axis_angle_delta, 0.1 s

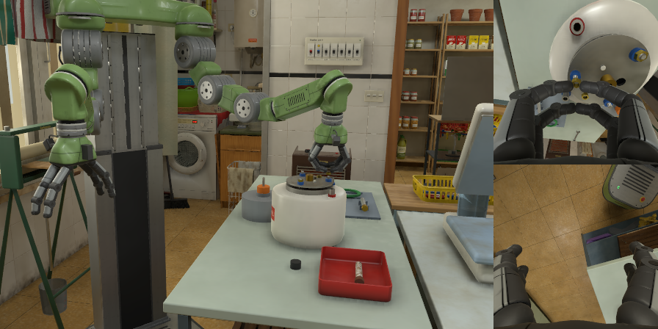R 511 -379 207, 0 -1 -100, -38 92 -1, 126, tips 19 -86 139, 18 86 140, -18 86 139, -18 -86 139. L 614 323 204, -15 12 -98, -63 -78 0, 7, tips 19 12 130, 18 -11 131, -18 -6 130, -18 6 130. Base. Camera 1479 -674 503, -76 61 -21, 62 78 1

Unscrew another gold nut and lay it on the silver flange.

right position: 0.0 0.0 0.0; thumb: 0.0 0.0 0.0; index: 0.0 0.0 0.0; middle: 0.0 0.0 -0.1; ring: 0.0 0.0 0.0
left position: 0.0 -0.1 0.0; rotation: 0.01 0.05 -1.00 1.0; gripper: 0.0; thumb: 0.0 -0.2 -0.2; index: 0.0 0.4 -0.3; middle: 0.0 0.3 -0.1; ring: 0.0 -0.3 -0.1
base: 0.0 0.0 0.0
